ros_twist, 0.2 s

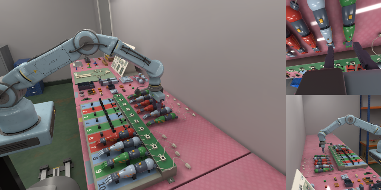R 703 -125 59, -1 0 -100, 1 -100 0, 47. Base. Camera 360 -822 492, 33 84 -44, 92 -38 -3

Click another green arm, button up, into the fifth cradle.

twist: {linear: {x: 0.138, y: -0.086, z: -0.081}, angular: {x: 0.02, y: -0.02, z: 0.05}}
gripper: {position: 0.047}
cmd_vel: {linear: {x: 0.000, y: 0.000}, angular: {z: 0.00}}
